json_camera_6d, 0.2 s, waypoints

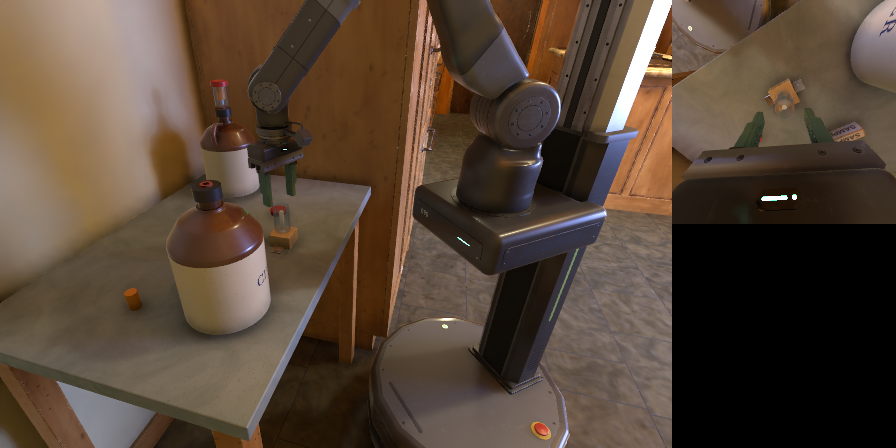R -122 -62 792, 0 87 50, -63 39 -68, 58. Camera 460, 0 -87 -50
{"arm": {"position": [-0.122, -0.062, 0.792], "rotation": [0.780, 0.313, -0.542, -0.626, 0.386, -0.677], "gripper": 0.058}}

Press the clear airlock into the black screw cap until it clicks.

{"arm": {"position": [-0.122, -0.060, 0.793], "rotation": [0.797, 0.299, -0.524, -0.604, 0.396, -0.692], "gripper": 0.058}}
